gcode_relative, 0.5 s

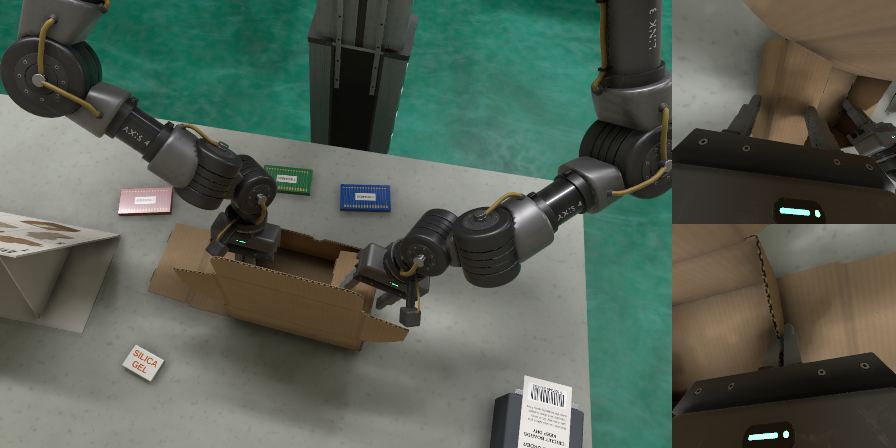R 430 -103 18, 42 -1 -91, -2 -100 -1, 3. L 435 115 78, 16 -37 -91, -3 -93 38, 62. Base. Camera 721 104 943, -42 -7 -90, -22 98 3

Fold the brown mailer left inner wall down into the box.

T1 G91 G1 X0.0 Y0.0 Z0.0 A0.0 B0.0 C0.0 S0.0
T2 G91 G1 X-0.7 Y-5.3 Z-20.9 A16.1 B-2.9 C0.2 S61.7
